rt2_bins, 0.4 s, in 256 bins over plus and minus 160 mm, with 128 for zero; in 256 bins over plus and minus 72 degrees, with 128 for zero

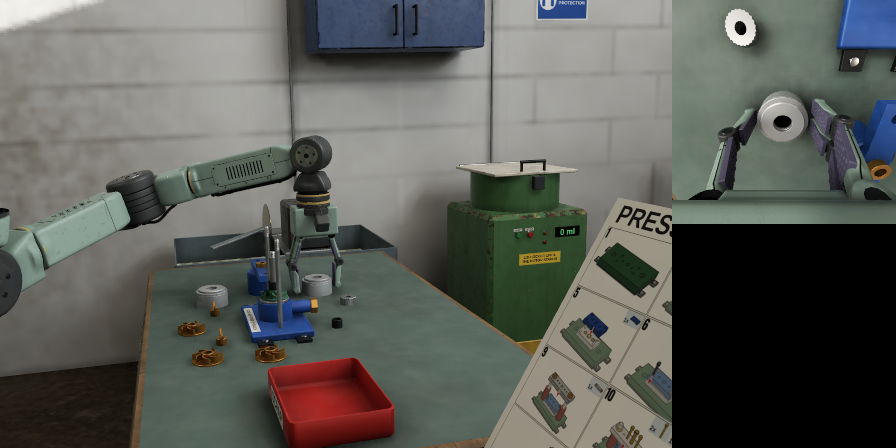R 793 147 25, 0 0 -100, -100 -4 0, 68. Base. Camera 582 -1113 370, 19 96 -18, 98 -20 -3

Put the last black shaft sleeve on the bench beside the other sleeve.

0 128 128 134 128 128 128 98 128 128 128
